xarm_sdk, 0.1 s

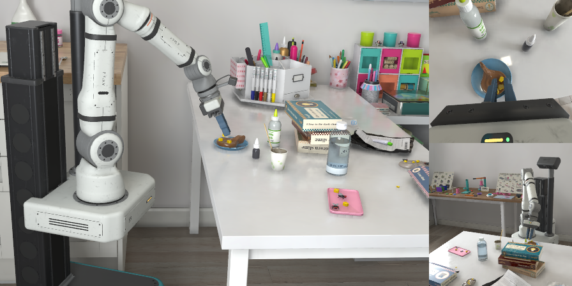R 374 270 58, 43 10 -90, 21 -98 -1, 14. Base. Camera 827 -1571 662, -24 91 -32, 96 27 4
arm.set_servo_cartesian([374.2, 269.5, 58.0, -179.6, -26.2, 12.0])
arm.set_gripper_position(105)
base.move(0.0, 0.0, 0.0)

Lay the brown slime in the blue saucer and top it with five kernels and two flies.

arm.set_servo_cartesian([374.4, 270.1, 56.0, -179.6, -26.3, 11.8])
arm.set_gripper_position(79)
base.move(0.1, 0.0, 0.0)
